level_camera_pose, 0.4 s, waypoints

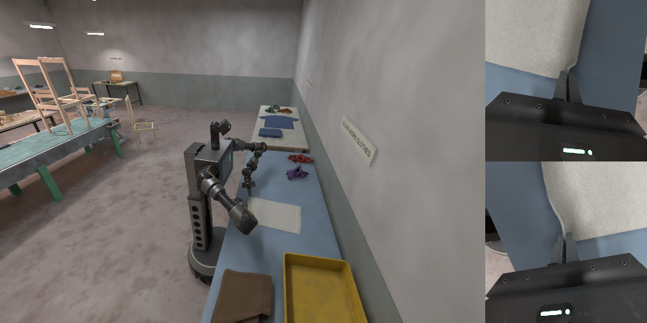R 28 1151 1112, 36 88 30, 93 -31 -21, 3. L 89 1152 1384, 15 82 -55, -93 31 20, 3. Base. Camera 1180, 1 50 86, 100 -2 0
R507788528536588530593469479003 L522788596515582445407531520003 B500500500

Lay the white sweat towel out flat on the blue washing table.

R504789529535588531593470479002 L519790597515582445407531520001
